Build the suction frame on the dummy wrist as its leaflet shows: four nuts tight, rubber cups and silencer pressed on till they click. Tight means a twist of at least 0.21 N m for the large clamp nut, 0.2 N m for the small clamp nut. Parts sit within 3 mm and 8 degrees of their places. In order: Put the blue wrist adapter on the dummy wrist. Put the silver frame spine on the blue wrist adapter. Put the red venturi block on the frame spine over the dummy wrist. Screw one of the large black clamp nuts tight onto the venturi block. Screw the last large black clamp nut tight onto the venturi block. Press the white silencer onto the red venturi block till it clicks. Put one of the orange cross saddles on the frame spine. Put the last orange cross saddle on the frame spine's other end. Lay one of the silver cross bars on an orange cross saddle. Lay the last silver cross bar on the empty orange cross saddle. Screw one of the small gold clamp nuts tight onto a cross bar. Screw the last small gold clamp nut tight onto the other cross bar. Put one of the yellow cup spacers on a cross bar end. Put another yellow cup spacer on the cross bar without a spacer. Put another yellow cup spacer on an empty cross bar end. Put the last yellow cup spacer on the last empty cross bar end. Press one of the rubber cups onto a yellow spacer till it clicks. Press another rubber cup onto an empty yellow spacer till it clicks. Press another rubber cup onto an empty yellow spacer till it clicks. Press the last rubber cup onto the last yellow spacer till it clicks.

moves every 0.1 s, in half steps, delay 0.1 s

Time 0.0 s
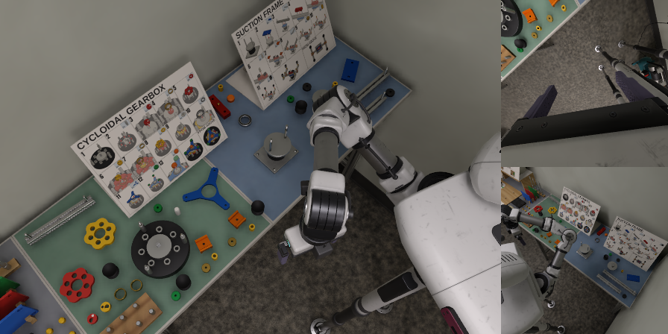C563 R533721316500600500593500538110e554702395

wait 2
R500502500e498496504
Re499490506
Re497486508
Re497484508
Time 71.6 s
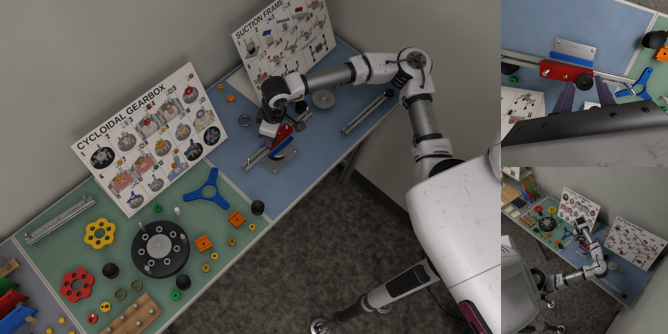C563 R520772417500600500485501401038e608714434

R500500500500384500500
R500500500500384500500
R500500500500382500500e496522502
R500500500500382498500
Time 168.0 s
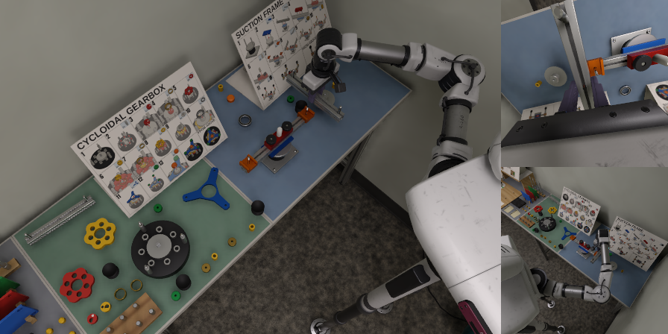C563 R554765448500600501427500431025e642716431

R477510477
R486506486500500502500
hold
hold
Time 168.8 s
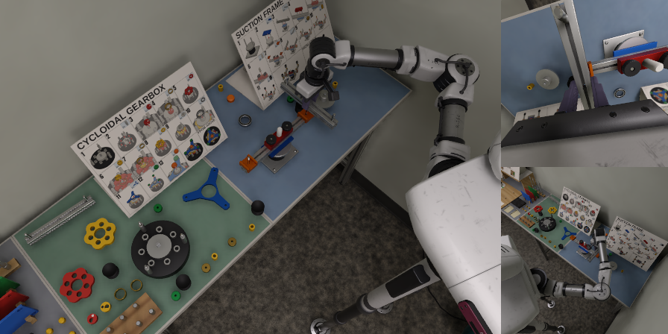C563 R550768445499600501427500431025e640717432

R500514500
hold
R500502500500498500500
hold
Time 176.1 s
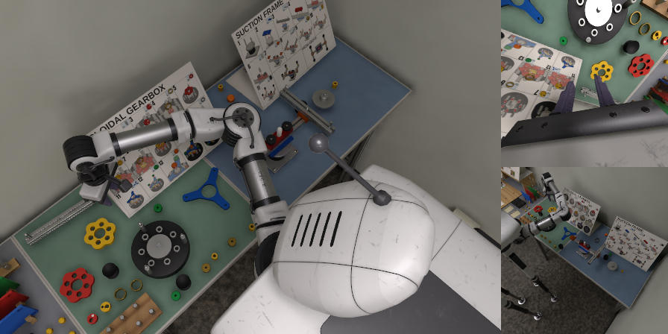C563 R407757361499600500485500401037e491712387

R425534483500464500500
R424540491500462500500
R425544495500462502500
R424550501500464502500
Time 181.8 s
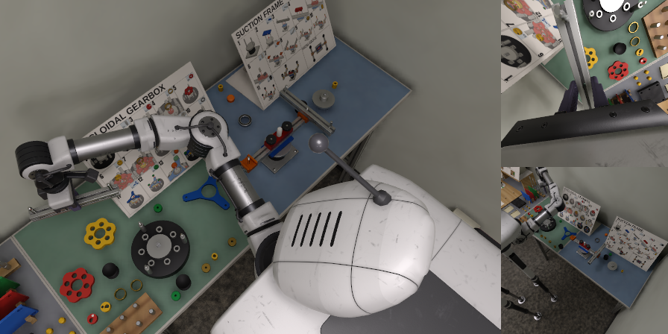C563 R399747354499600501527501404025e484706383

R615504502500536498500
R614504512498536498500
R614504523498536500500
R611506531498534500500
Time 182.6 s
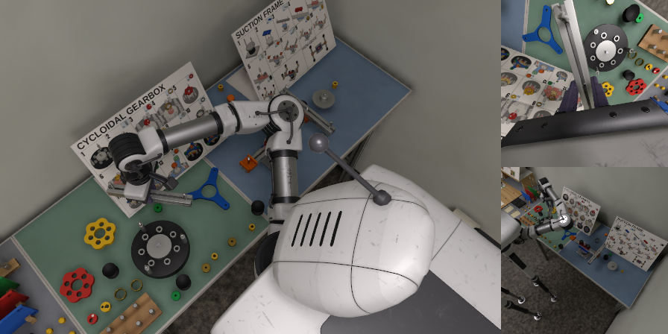C563 R444749363500600501478501402025e532705391

R598508561500532500500
R596508561500532500500
R596508561500532500500
R596508561500532498500
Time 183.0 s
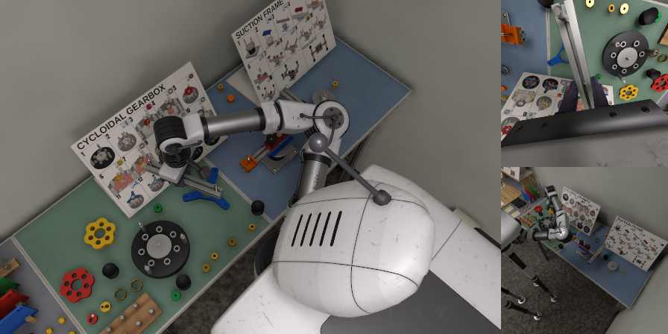C563 R465751375499600501456501410025e556707385

R596508561500532498500
R596508561500532500500
R594508557500530500500e583490440
R581516551500526500500e568484443
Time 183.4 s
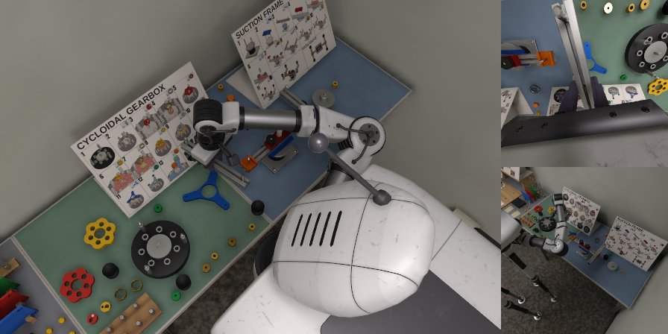C563 R485753388499600501437500423025e575709374

R563524541500520500500
R537534524500512500500
R517540510500506500500
R504528502
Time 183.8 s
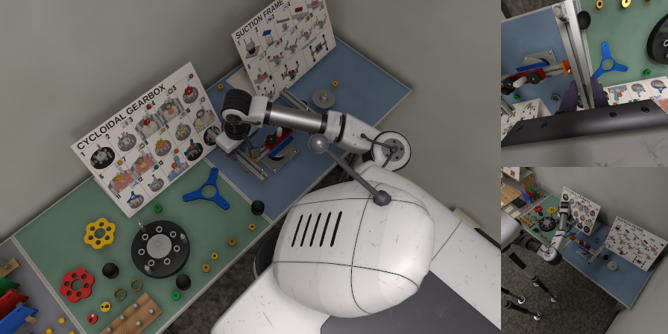C563 R496760395499600500427500431025e582711368

hold
hold
hold
hold
R513506510
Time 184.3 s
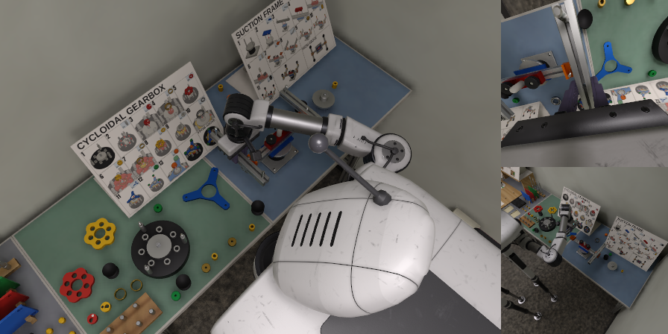C563 R496761395499600501427500431025e582712368

R529516521
R535520524500498498500
R531516520
R518508512
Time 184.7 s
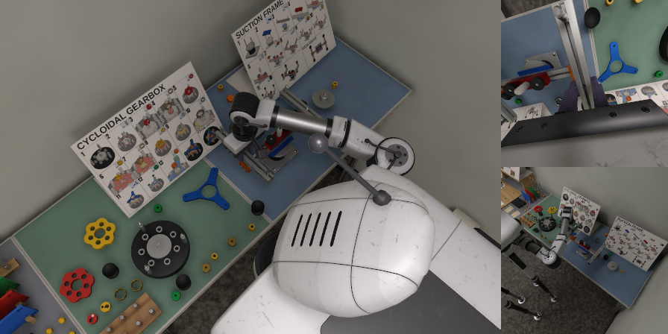C563 R502765399500600500428500431025e586714366

hold
R502500500
hold
hold
hold
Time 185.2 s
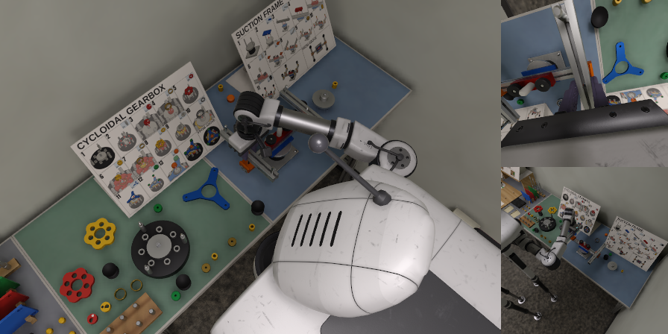C563 R504766400500600501428501431025e586714365

R500506500500500502500
R498512500
R500516500
R500512500
R500508500
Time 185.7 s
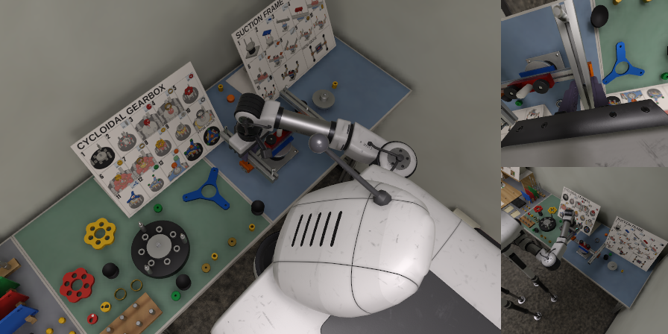C563 R504768400500600501428500431025e587716365

R498502500
hold
hold
R500518500
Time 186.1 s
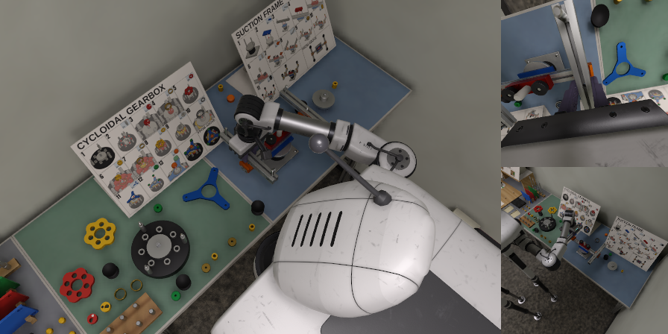C563 R503769400500600500428500431025e587716365

R500538500
R498542500
R498530500
R498514500
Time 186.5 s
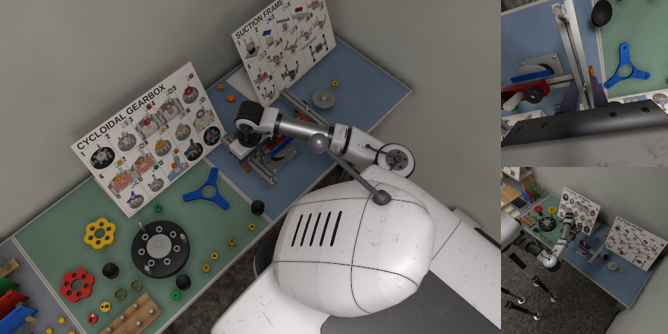C563 R503777400500600500428500431025e587720366

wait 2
R500500502
R500500502500500502510
R500500502500502502508
hold
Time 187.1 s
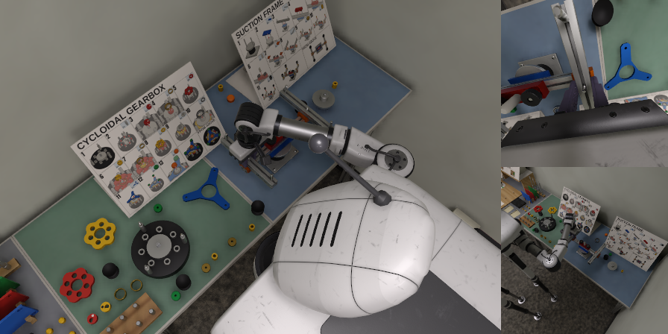C563 R503777400499600500428500431025e587720366

hold
hold
hold
R500498498500500500504
hold
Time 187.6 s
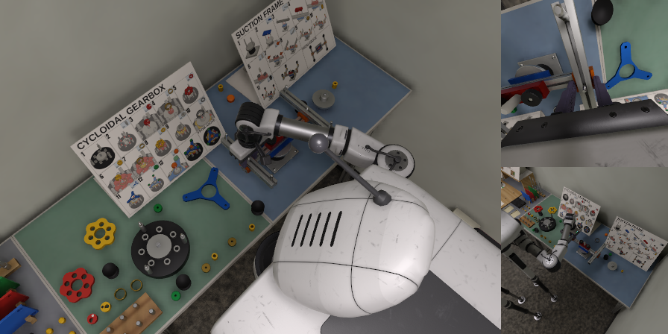C563 R503777400499600500427500431033e587720365

R500500500
hold
hold
hold
R500474500
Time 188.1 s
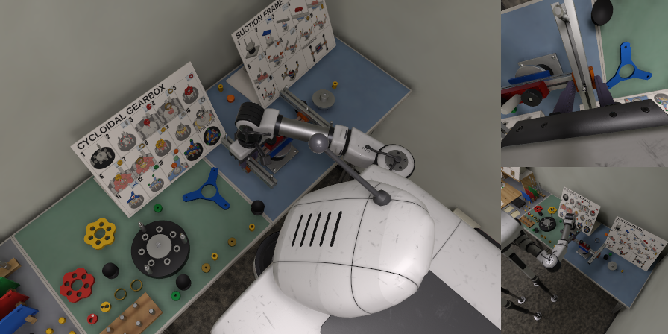C563 R503777400499600500427500431037e587720365

R500446500
R502420500
R502412498
R500420500
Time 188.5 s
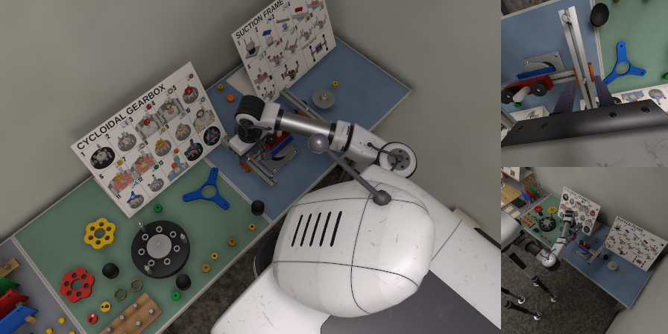C563 R504762400499600501427500431037e587713365

R500442500
R500468500
hold
hold
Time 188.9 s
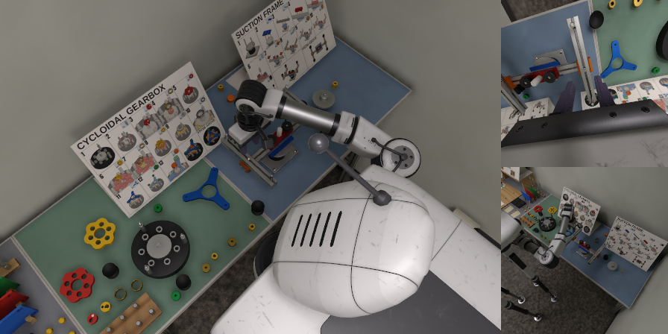C563 R504754399499600501427500431037e586709364

hold
hold
B500499500
B499496500
B497490500
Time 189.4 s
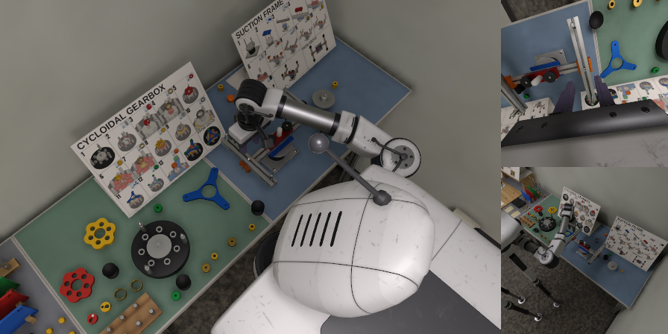C563 R504754400499600500427500431037e586709364

B494482500
B492475500
B490469500
B488464500
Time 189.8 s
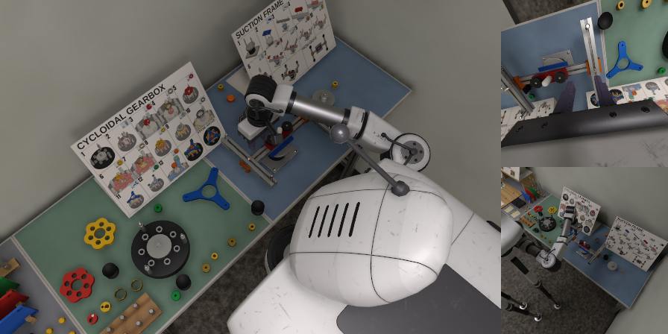C563 R513754404499600500427500431037e595709369

B487461500
B486459500
B487458500
B487459500
